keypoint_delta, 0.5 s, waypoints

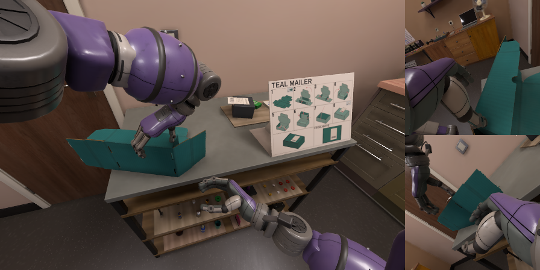R 5 397 211, -100 6 -7, -7 0 100, 47, tips 15 16 125, 21 77 126, 4 78 126, -13 78 122. L -136 302 321, -20 97 9, 84 13 53, 77, tips 15 1 124, 21 -90 125, 4 -91 125, -12 -92 122. Base. Head -14 40. Camera 1312, 0 64 77, 100 0 0

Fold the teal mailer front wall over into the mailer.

R500500500501501496500501505t500500500i500500500m500500500r500500500 L480512492524488506544517531t499495501i500500500m500501500r500500500 B500500500
